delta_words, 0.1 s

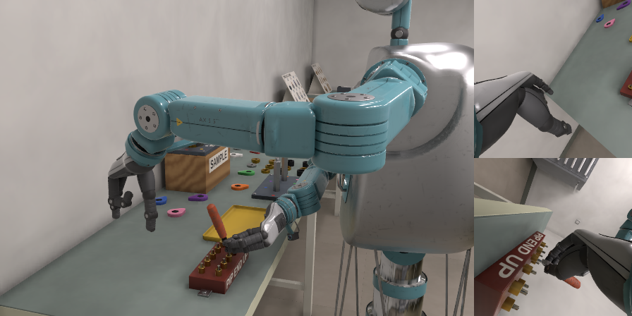R -13 446 976, -95 29 -6, 5 -5 -100, 4, tips 13 37 124, 22 54 125, 5 57 125. L -182 310 790, 0 100 0, 79 0 -61, 51, tips 15 -1 125, 15 -92 125, 6 -44 74. Base. Camera 517, 0 25 97, 100 0 0

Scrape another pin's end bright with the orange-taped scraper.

R down 4 away 4 tipaway 0 close 4t508532485i497476487m500488494 L right 0 close 1t500500500m500500500 B500500500
